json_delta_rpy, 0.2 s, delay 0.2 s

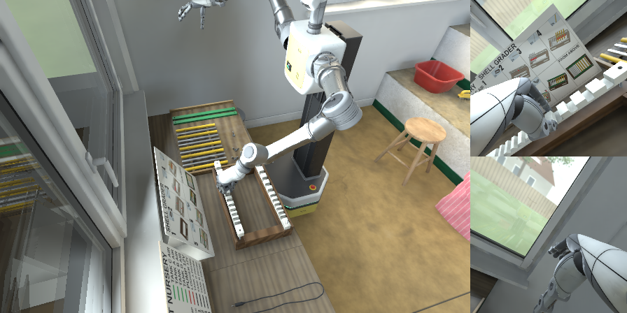R 589 -353 493, 43 0 -90, 89 -15 43, 104, tips 9 -10 133, 25 112 135, 7 113 135, -11 113 131. L 637 511 126, 2 4 -100, -100 0 -2, 8, tips 16 -33 134, 17 -67 135, 7 -48 68, -11 -47 60. Base. Camera 810 1207 1101, -20 -66 -73, -96 28 0

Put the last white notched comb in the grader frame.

{"left": {"position": {"x": -0.1, "y": 0.0, "z": -2.3}, "grip": 0.00}}
